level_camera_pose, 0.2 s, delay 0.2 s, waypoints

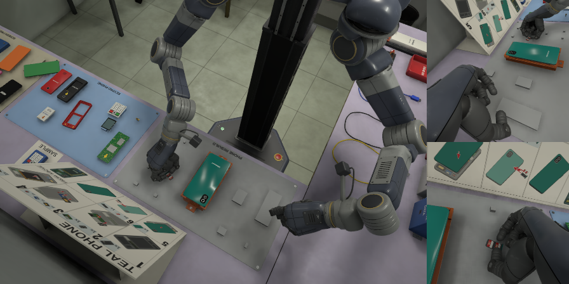R -104 882 362, 17 96 -21, -78 0 -62, 4, tips 17 33 106, 18 61 108, 6 43 74, -10 40 66, -21 39 59. L 231 763 228, -11 91 39, 97 0 26, 17, tips 17 -24 106, 17 -69 108, 6 -43 74, -10 -41 66, -21 -39 59. Base. Camera 880, 4 87 49, 100 -5 0
R474720340517596479422500438004t500500500i500500500m500500500r500500500l500500500 L558691307489591539597500526017t500500500i500500500m500500500r500500500l500500500 B500500500

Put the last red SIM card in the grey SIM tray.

R473719340514597479421498438005i500499500
